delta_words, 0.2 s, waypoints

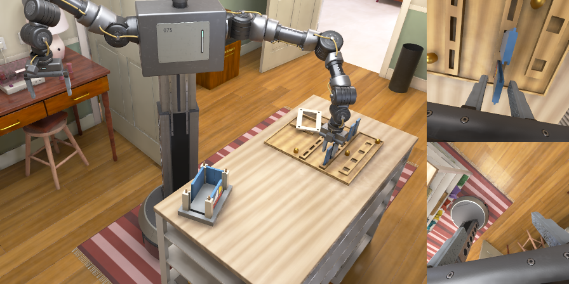R -550 696 1172, 0 100 0, -98 0 -22, 110. L 549 1049 1328, 0 100 0, 76 0 -65, 35. Base. Camera 1141, 2 61 79, 100 -3 0

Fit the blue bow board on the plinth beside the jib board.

R right 0 L up 1 away 1 tipaway 0 close 35 B500500500
